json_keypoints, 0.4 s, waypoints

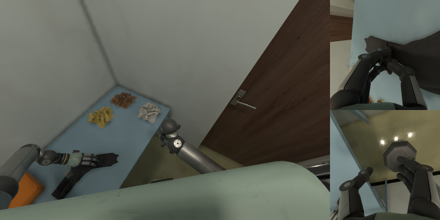R 370 -66 944, 0 0 -100, -73 -68 0, 57, tips 0 -38 145, 23 36 147, 0 36 147, -23 36 147. L 374 412 833, -1 -67 -74, 2 74 -67, 0, tips 0 5 145, 23 4 144, 0 -13 149, -23 0 145. Base. Head -9 54. Camera 126 -8 1656, 57 -9 -81, -15 -99 0
{"right": {"points": [370.0, -65.5, 1064.0, 398.4, -39.7, 944.0, 342.6, -92.1, 944.0], "thumb": [0.0, -38.2, 144.9], "index": [23.0, 35.5, 146.7], "middle": [0.0, 36.1, 146.6], "ring": [-23.0, 36.0, 146.7]}, "left": {"points": [375.6, 492.4, 921.6, 374.3, 419.2, 826.0, 374.0, 404.1, 839.7], "thumb": [0.0, 5.1, 145.0], "index": [23.0, 4.2, 144.1], "middle": [0.0, -13.0, 148.9], "ring": [-23.0, 0.0, 144.6]}, "base": [0.0, 0.0, 0.000], "head": [-0.152, 0.948]}

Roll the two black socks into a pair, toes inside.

{"right": {"points": [370.5, -65.6, 1063.8, 398.2, -40.7, 943.4, 342.0, -93.4, 944.2], "thumb": [0.0, -37.9, 144.9], "index": [23.0, 36.3, 146.8], "middle": [0.0, 36.4, 146.7], "ring": [-23.0, 36.4, 146.8]}, "left": {"points": [376.7, 498.2, 917.1, 375.2, 425.2, 821.4, 374.9, 410.4, 834.8], "thumb": [0.0, -6.6, 139.3], "index": [23.0, 5.0, 143.7], "middle": [0.0, 0.1, 144.3], "ring": [-23.0, 0.9, 143.8]}}
